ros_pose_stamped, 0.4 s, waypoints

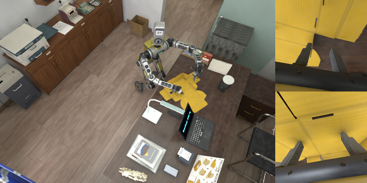R 592 -55 778, -1 57 -82, -100 -2 0, 93. L 609 156 871, 19 -8 -98, 3 100 -8, 45. Base. Camera 1159 -1085 2540, -42 29 -86, 58 82 0
right_pose: {position: {x: 0.5917, y: -0.0545, z: 0.7782}, orientation: {x: -0.680, y: 0.669, z: 0.213, w: 0.211}}
right_gripper: {position: 0.0933}
left_pose: {position: {x: 0.6091, y: 0.1556, z: 0.8708}, orientation: {x: 0.010, y: 0.994, z: -0.041, w: 0.096}}
left_gripper: {position: 0.0454}
base: {forward: 0.0000, left: 0.0000, turn_left: 0.000}

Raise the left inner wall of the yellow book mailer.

right_pose: {position: {x: 0.5901, y: -0.0538, z: 0.7665}, orientation: {x: -0.683, y: 0.669, z: 0.210, w: 0.205}}
right_gripper: {position: 0.0940}
left_pose: {position: {x: 0.5679, y: 0.2397, z: 0.8306}, orientation: {x: 0.013, y: 0.999, z: -0.037, w: 0.026}}
